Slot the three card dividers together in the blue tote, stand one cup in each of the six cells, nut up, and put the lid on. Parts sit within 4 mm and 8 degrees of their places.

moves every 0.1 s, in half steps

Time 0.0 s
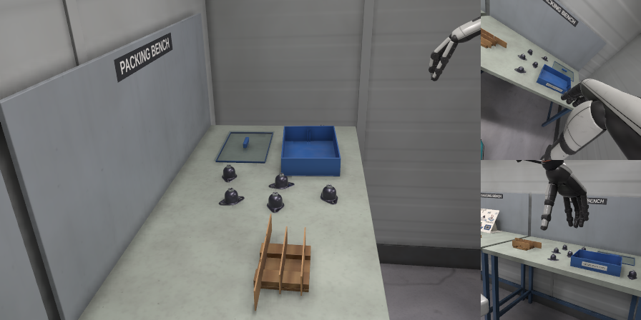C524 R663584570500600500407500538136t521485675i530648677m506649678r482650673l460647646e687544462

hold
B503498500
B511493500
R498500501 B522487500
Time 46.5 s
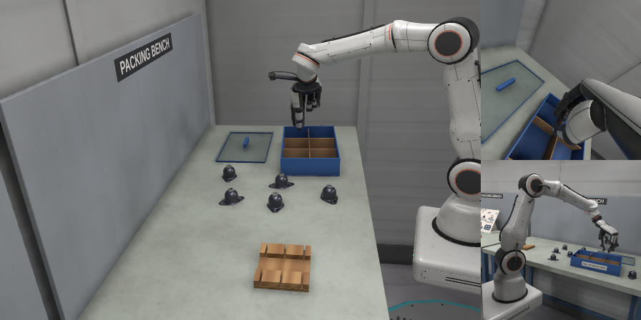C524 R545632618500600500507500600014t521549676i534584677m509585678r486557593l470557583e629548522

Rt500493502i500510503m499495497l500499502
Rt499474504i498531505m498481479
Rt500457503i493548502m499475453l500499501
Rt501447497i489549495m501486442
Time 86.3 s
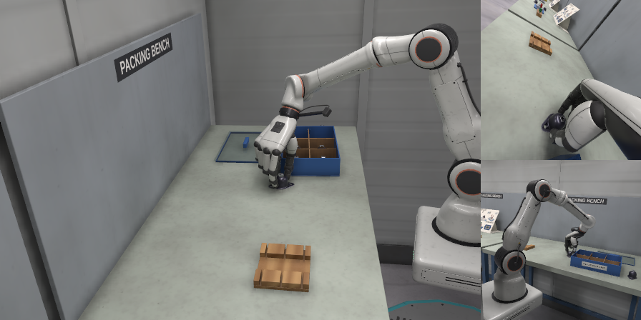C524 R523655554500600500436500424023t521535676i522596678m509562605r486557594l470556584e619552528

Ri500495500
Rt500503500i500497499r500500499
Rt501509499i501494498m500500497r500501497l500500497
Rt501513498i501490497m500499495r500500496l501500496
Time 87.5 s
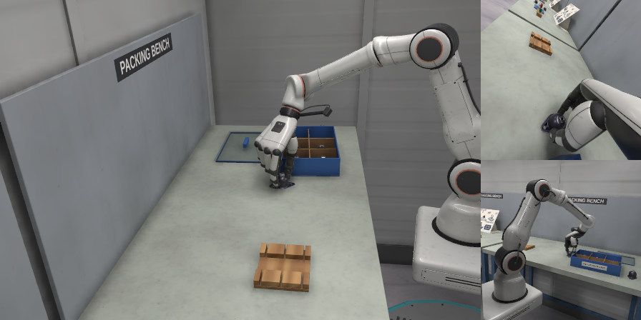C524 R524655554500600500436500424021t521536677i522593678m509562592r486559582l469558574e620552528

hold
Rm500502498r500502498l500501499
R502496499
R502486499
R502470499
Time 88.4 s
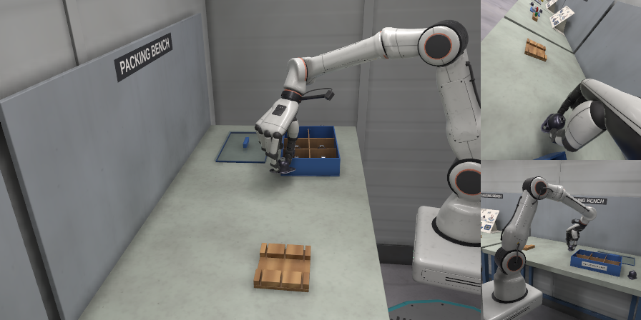C524 R524642555499600500434500425022t521536677i522593678m509564589r486560580l469559572e625549525

R528454544500532500500
R532466549500534500500
R533476550500534500500
R532482549502534499500
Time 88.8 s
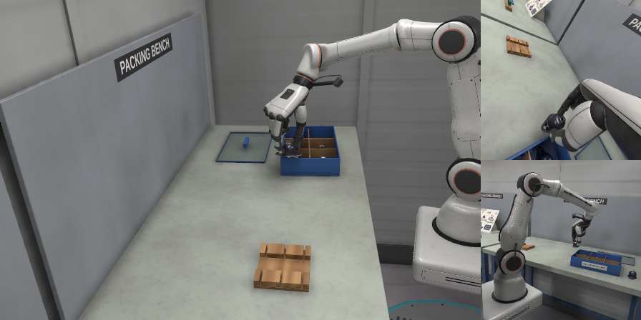C524 R530633565499600500418499443022t521536677i522593678m509564589r486560580l469559572e632547522

R530484550502536499500
R532488549502536499500
R532490549502534499500
R532492549503534500500
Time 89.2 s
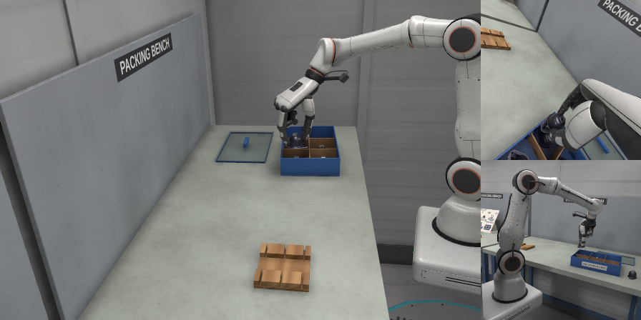C524 R537630577500600499404500471022t521536677i522593678m509564589r486560580l469559572e638546519

R530494550503536500500
R531494552502536499500
R531496552502536499500
R531496552503536500500
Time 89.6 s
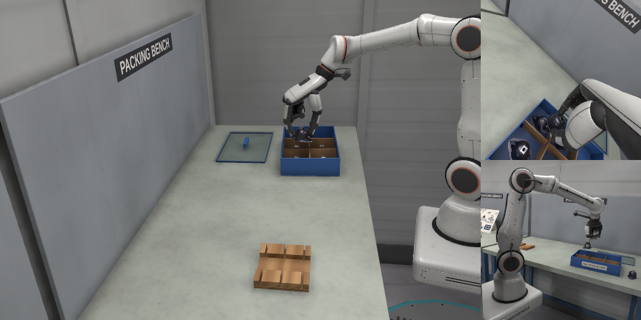C524 R544629589500600499400500498022t521536677i522593678m509564589r486560580l469559572e641545516

R532498549503534500500
R532500549502534499500
R530500550502534499500
R530500550503536498500t501512497i501489497r499501499
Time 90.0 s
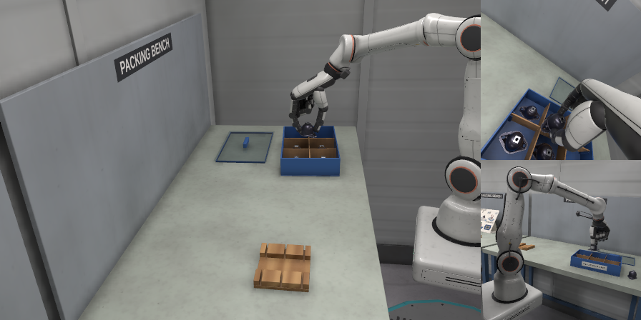C524 R550629600499600499403500524022t521536677i522593678m509564589r486560580l469559572e643545515

R533502550503536498500
R532504549502536499500
R530506550503534500500
R530506550504534499500
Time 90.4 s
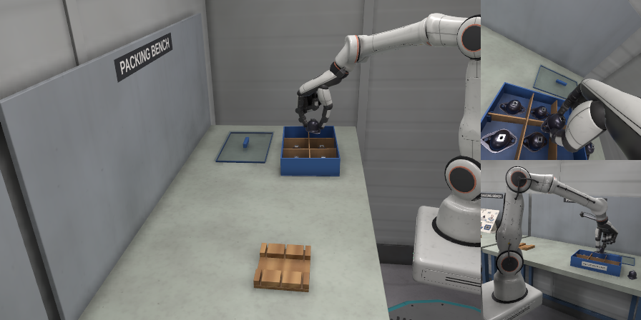C524 R557630609500600499412500547022t521536676i522593678m509564589r485561579l469560572e644545515

R530506550503536498500
R530508550502536499500
R530510550502536499500
R529512548503534498500
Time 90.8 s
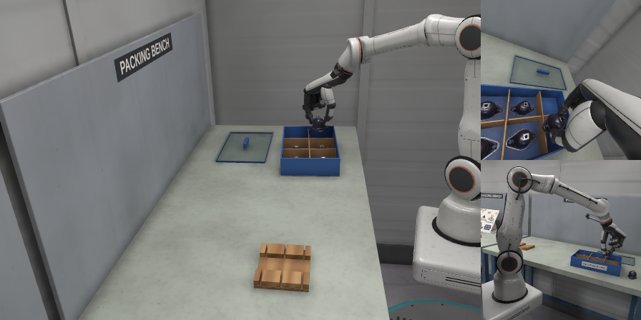C524 R564633622500600499430500571022t521536676i522593678m509564589r485561579l469560572e643545516

R523512538503526498500
R515512524503516498500
R508506511503510498500
R504502505
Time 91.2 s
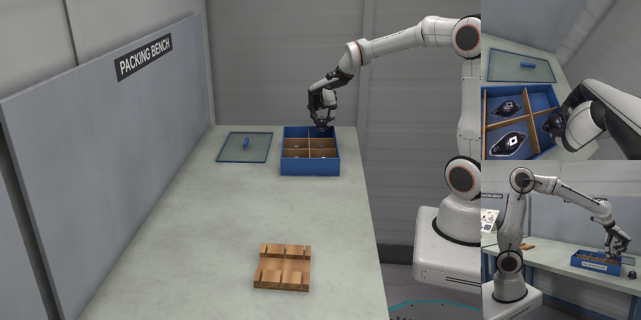C524 R567635628500600500441500581022t521536676i522593678m509564589r485561579l469560572e642545518

hold
hold
hold
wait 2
R500498497
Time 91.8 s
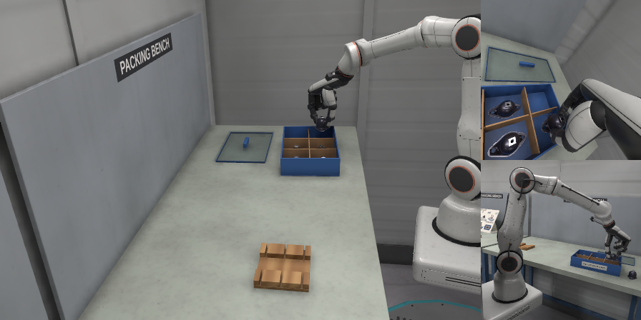C524 R568635628501600500441500581022t521536676i522593678m509564589r485561579l469560572e642545518

hold
R499498498
hold
hold
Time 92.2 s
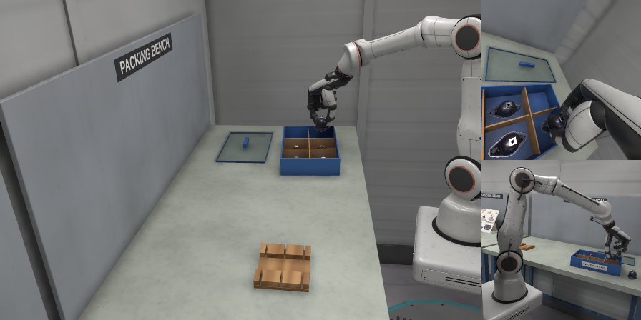C524 R567635628501600500441500581022t521536676i522593678m509564589r485561579l469560572e642545518

R502520499
R502542499
R502556499
R502558499
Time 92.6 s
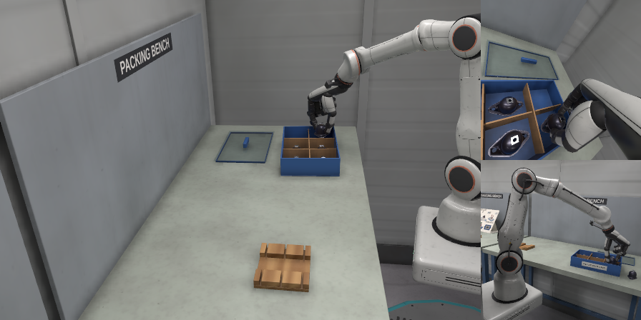C524 R567643628501600500441500581022t521536676i522593678m509564589r485561579l469560572e641546520

R502554499
R502542499
R500528497
R502516499t500509498i501492498
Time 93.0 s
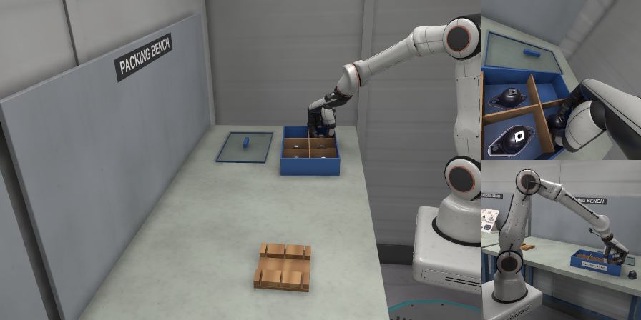C524 R567653628501600500441500581022t521536676i522593678m509564589r485561579l469560572e639546523

Rt500503500i500497500
R502498499t500499500i500501500
R502498499498500501500t500499500i500501500
Rt500499500
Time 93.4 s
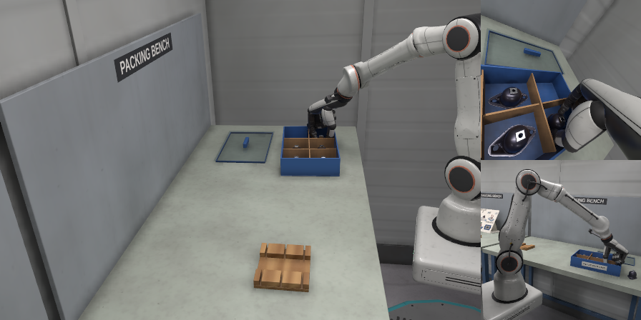C524 R567654628501600500441500581024t521534676i521595678m509564589r485561579l469560572e639546523

hold
hold
R502470499
R502440499
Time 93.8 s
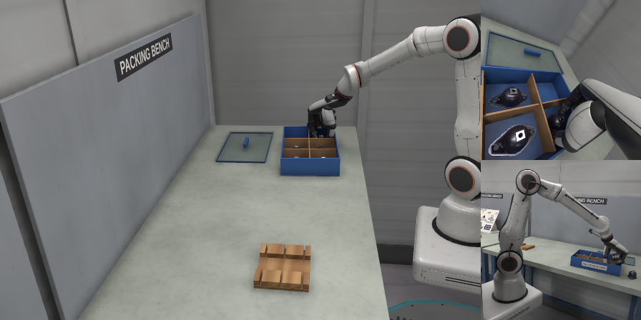C524 R567652628500600500441500581025t521534677i521595678m509564589r485561579l469560572e640546523

R500412500t500501500i500500499m500500501r500500501l500500501
R502406506t500499500i500504500m500499507r501499502l499500504
R508426537500506500500t500497500i500506500m500497510r501497509l500498505
R515462571499512498500i500505501m500497507r501498505l501497508
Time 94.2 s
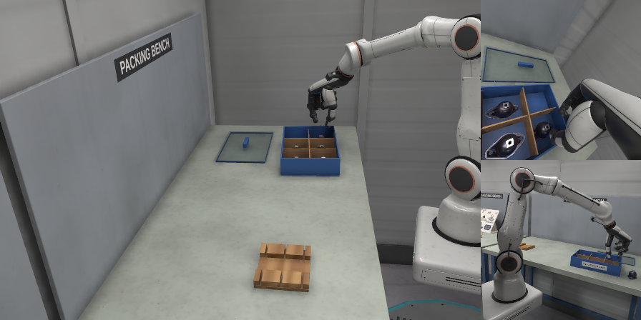C524 R568634631500600501443499582026t521533677i522599678m509562596r486559583l468559576e642545520

R518496591499514498500m500498506r500496506l502498505
R519514596500514500500i500501500m500499504r500498505
R516532585501514502500m500500503r500498504l501500502
R515542574503512500500m500501503r500500503l500500502
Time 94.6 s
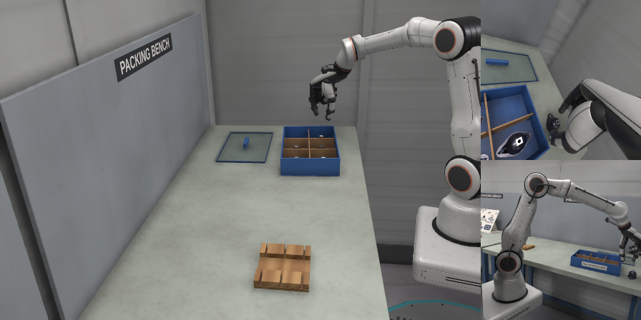C524 R572636651500600499452501587028t521531677i522601678m509560602r486556591l469557581e636549534

R509540546503508500500r500501502l500500502
R504528519m499501502l500499502
R501514504m499501502r499501502
Rl501499501
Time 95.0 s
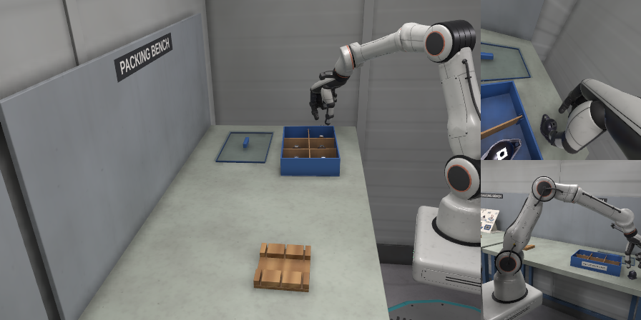C524 R573643658500600499455501589029t521531677i522602678m509561605r486557593l469556584e634552540

hold
R500498497
R500500497
R502512499
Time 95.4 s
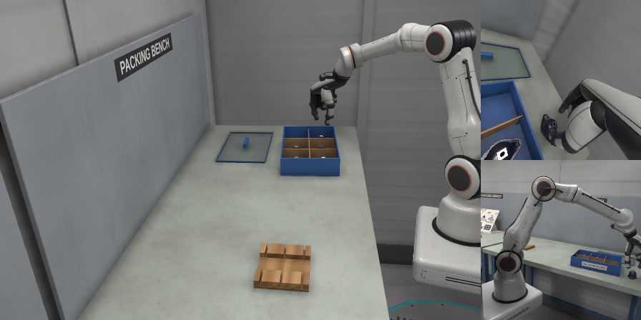C524 R573643657500600500455500589029t521531677i522602678m509562605r486557594l470555584e634552539

R502526499
R500538497
R500540497
R502534499
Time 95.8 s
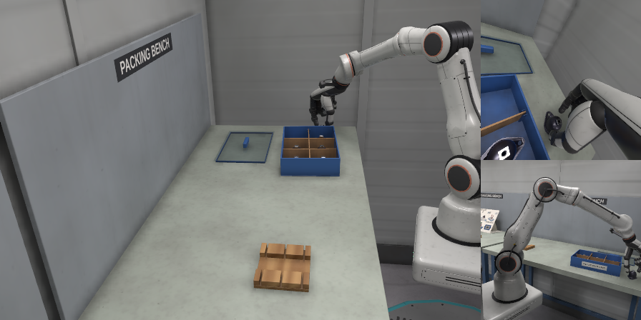C524 R573651657500600500455500589029t521531677i522602678m509562605r486557594l470555584e633553541

R502524499t500503500i499498500
R502512499t500505500i499496500
R500504497i500496500
Rt500504500i500495500
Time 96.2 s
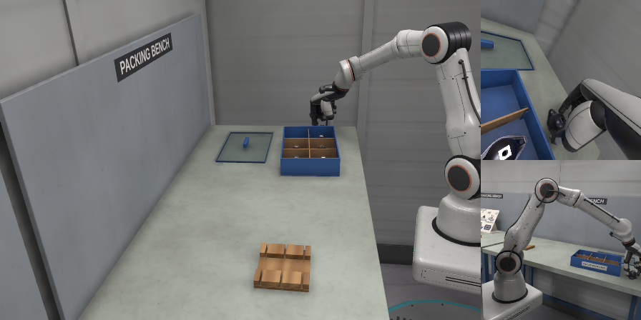C524 R573655657500600500455500589025t521534677i521600678m509562605r486557594l470555584e633553542

Rt500498500i500495500
Ri500495500
Ri500499500
Rt500506499i500496499m500500499r500500499
